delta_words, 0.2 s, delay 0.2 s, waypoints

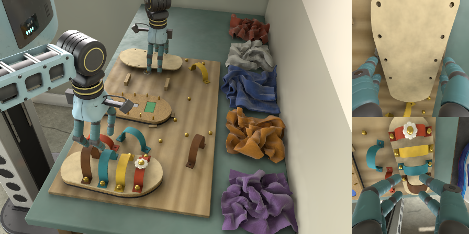R -158 526 482, 0 100 0, -25 0 -97, 30, tips 19 -23 131, 19 23 131, -19 24 131, -19 -24 131. L -41 626 963, 0 100 0, 16 0 99, 112, tips 19 66 131, 19 -66 131, -19 -66 131, -19 66 131. Base. Camera 663, 3 69 72, 100 -4 0

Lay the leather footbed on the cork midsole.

R right 0 close 1t500500500i500500500m500501500r500500500 L right 0 close 24t500488499i500512500m500513500r500487500 B500500500
